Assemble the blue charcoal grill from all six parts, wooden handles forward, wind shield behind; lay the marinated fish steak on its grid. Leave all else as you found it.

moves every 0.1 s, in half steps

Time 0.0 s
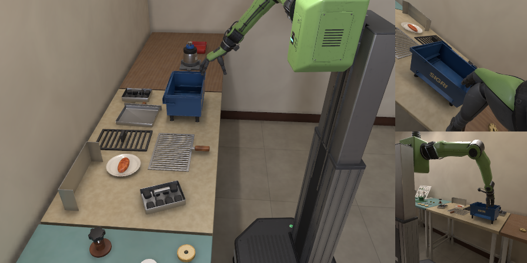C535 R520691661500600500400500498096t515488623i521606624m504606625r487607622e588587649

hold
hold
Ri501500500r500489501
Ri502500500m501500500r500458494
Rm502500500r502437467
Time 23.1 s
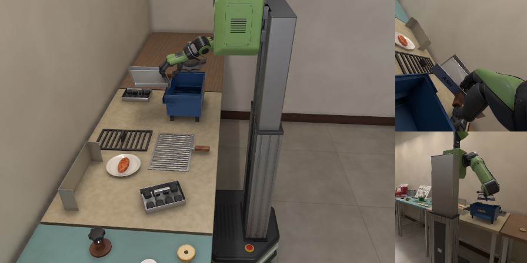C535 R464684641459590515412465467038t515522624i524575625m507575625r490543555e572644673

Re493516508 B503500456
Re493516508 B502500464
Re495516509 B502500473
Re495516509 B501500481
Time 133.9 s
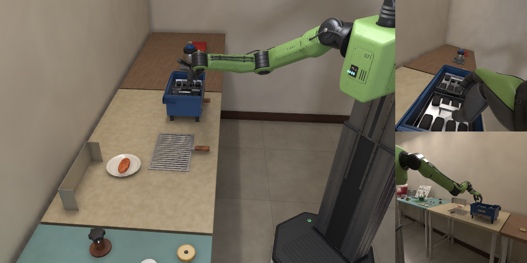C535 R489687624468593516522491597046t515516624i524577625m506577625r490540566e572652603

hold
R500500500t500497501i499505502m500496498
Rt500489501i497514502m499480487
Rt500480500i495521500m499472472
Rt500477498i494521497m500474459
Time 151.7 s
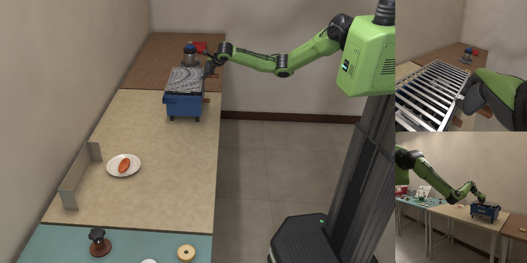C535 R508688641463593499497499600000t518540622i517550622m507545563r489544556e599663617

hold
R501504497e497510499
R501520497e497524499
R502532499e497536499
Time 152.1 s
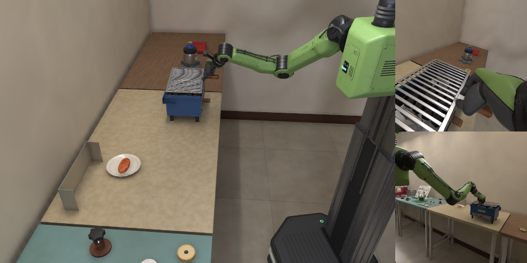C535 R508690641463593499497500600000t517540621i517550622m507545563r489544556e599665617

R501528497e498534501
R501514497e497522499
hold
hold
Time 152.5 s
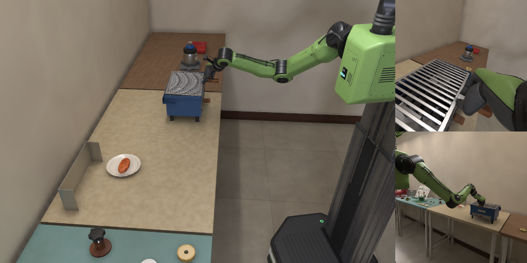C535 R508694640462593499497500600000t517541621i517550622m507545563r489543556e599670617

hold
R504496500e500492500
R504482500e500480500
R503470501e498470501
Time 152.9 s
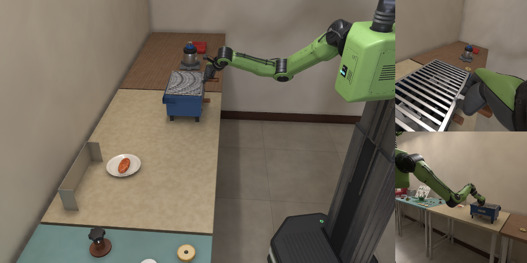C535 R508692641463593499497500600000t517541621i517550622m507545563r489543556e599668617

R502464499501498502500e497470499
R501474497
hold
hold
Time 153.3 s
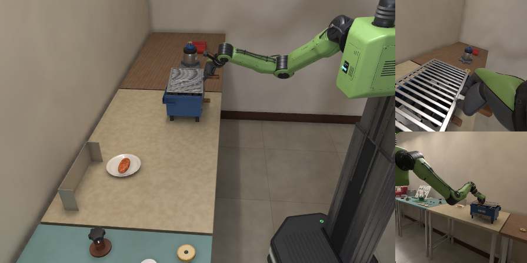C535 R508689641464593499497499600000t516541621i517550622m507545563r489543556e599664617

hold
hold
R501486497
R501480497499502503500
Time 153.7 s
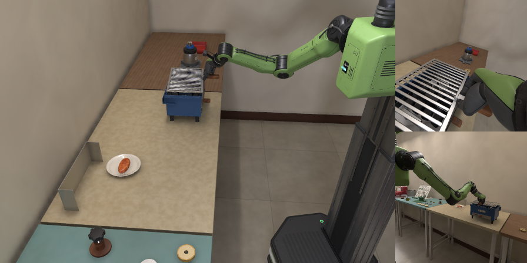C535 R508688641464593500497499600000t516541621i517550622m507545563r489543556e599664618

R499472498
R499468498498504501500
R499462498498504501500
R501460497498504501500
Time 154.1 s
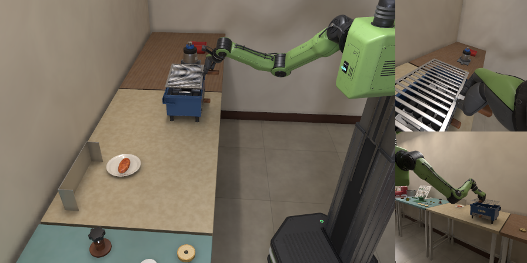C535 R508682641465594500500500600000t516541621i517550622m507545563r489543556e596662618

R502462499498504501500
R502468499
R502476499498502501500t498530484
R501482497
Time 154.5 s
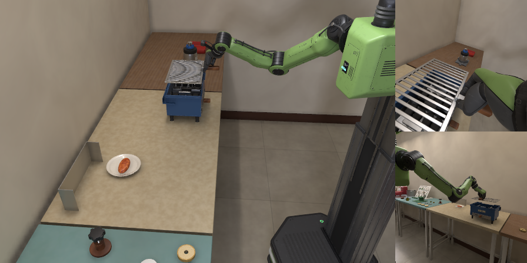C535 R508677641467594500502501600000t516541621i517550622m507545563r489543556e593660618

R501486497
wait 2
R501496497
hold
R500494496
hold
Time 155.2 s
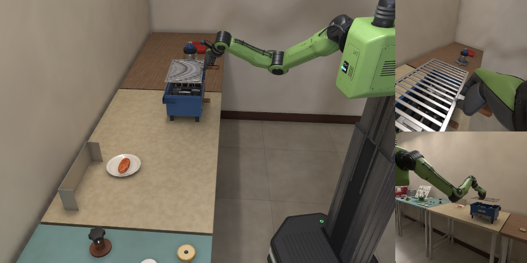C535 R508676641467594500502501600000t516540621i517550622m507545563r489543556e593659618

R500494496500502504500
hold
R501494497499500503500
hold
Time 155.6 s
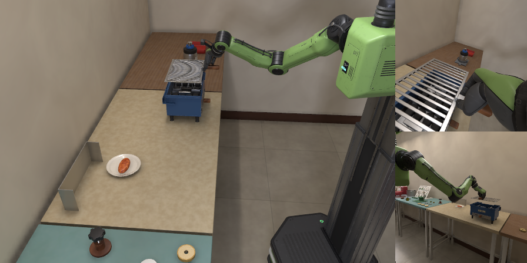C535 R508676641466594500503501600000t516540621i517550622m507545563r489543556e593659618

hold
R499494494
R498494492
R499492494500500504500
R500494496
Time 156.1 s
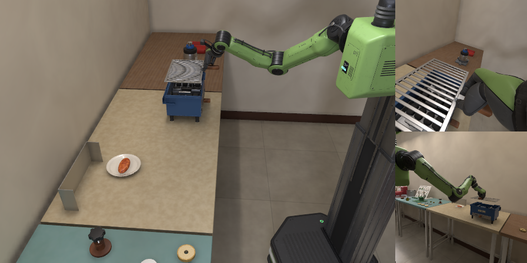C535 R508676640466594499503502600000t516540621i517550622m507545563r489543556e592659617

hold
hold
hold
R500504496e497508499
R500520496e497524499
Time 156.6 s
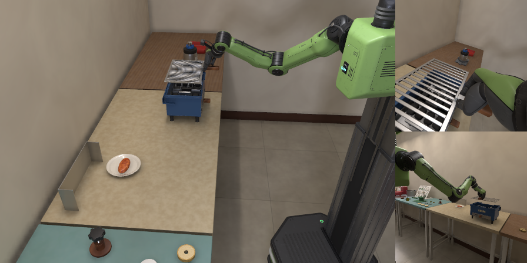C535 R508677640466594499503502600000t516540621i517550622m507545563r489543556e593660617

R501536497e499538498
R499546498e502544499
R499546498e502544499
R501540497e500542500
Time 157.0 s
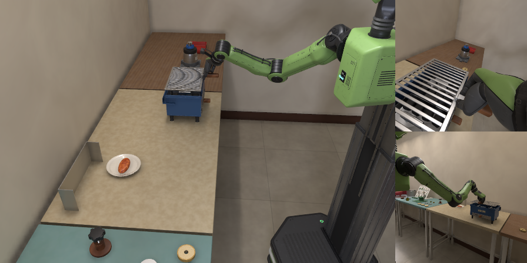C535 R508688640466594499503502600000t516540621i517550622m507545563r489543556e593669617

R501536497e500540500
R501532497e497538499
R501522497e494536501
hold
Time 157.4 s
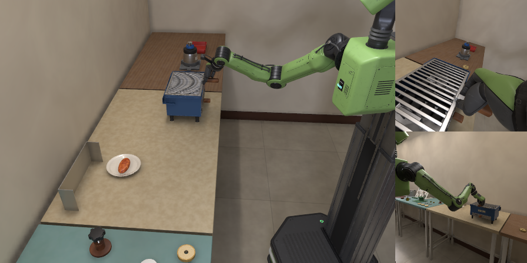C535 R508694640465594499503502600000t516541621i517550622m507545563r489544556e593677617

hold
hold
hold
R502502499
R502500499
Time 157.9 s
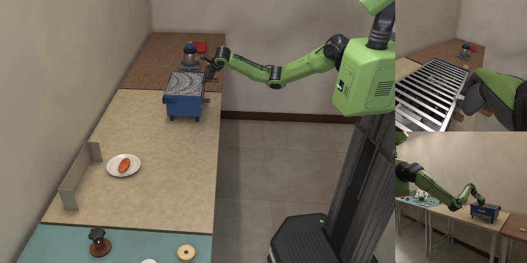C535 R508694640465594499503502600000t516541621i517550622m507545563r489543556e592678617

R502490499e503490501
R502478499e503476501
R502468499e501470502
R502472499e501478502
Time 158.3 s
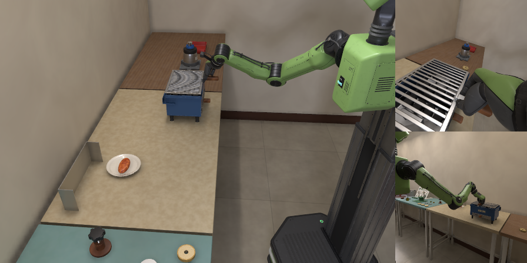C535 R508690640466594499503502600000t516540621i517550622m507545563r489543556e592674617

hold
hold
hold
hold
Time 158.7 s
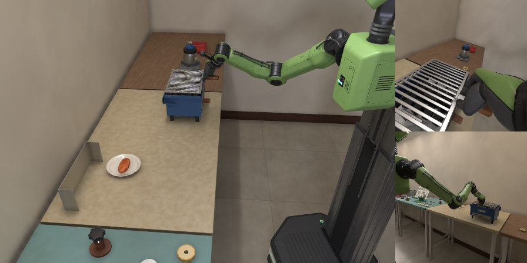C535 R508690640466594499503502600000t516540621i517550622m507545563r489543556e593673617

hold
R502496499
R502498504
hold
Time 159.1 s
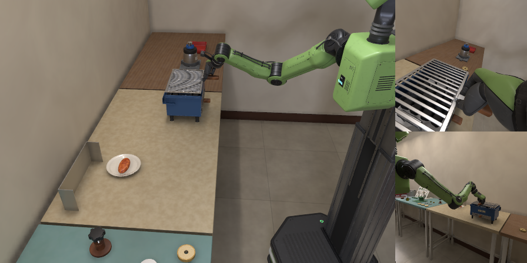C535 R508690641466594500503501600000t516540621i517550622m507545563r489543556e593673617

R502496499
hold
hold
R501496497
R499504498e497508499
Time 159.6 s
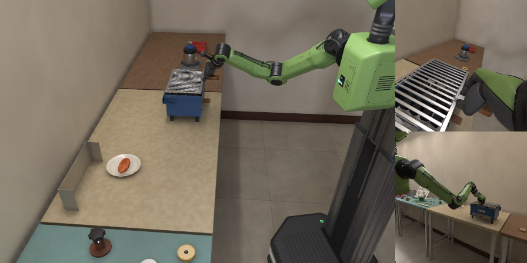C535 R508690641466594500503501600000t516540621i517550622m507545563r489543556e593673618

R499516498e497520499
R501520497e497526499
R501514497e498520501
hold
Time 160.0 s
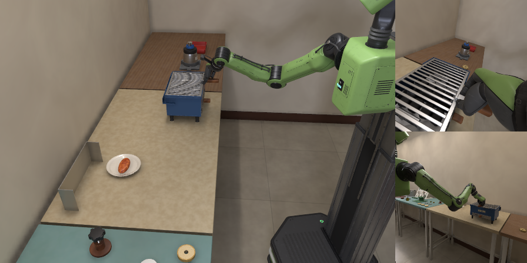C535 R508695641466594500503501600000t516540621i517550622m507545563r489543556e593677617

hold
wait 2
Rt499530484i507468476
R499498498500500500500t499516493i504482490
Rt499500500i500499500
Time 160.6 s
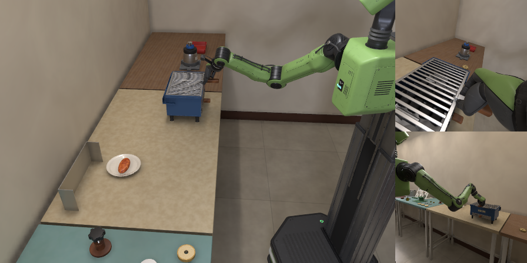C535 R508695641467594500503501600000t516540621i517550622m507545563r489543556e593677617

Rt500499500i500501500
Rt500498500i500502500
Rt500497500i500503500
Rt499491501i499510501m500500502r500499502
